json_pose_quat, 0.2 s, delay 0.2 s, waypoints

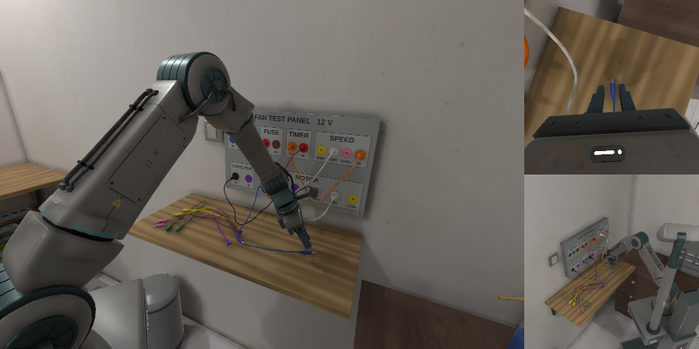R 624 192 47, 43 -23 -87, -48 -88 -1, 26. Base. Camera 212 -313 487, 42 84 -34, 90 -44 2
{"arm": {"position": [0.624, 0.192, 0.047], "rotation": [0.058, 0.938, -0.240, 0.244], "gripper": 0.026}, "base": [0.000, 0.000, 0.000]}

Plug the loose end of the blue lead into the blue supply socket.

{"arm": {"position": [0.625, 0.192, 0.034], "rotation": [0.056, 0.940, -0.234, 0.240]}}
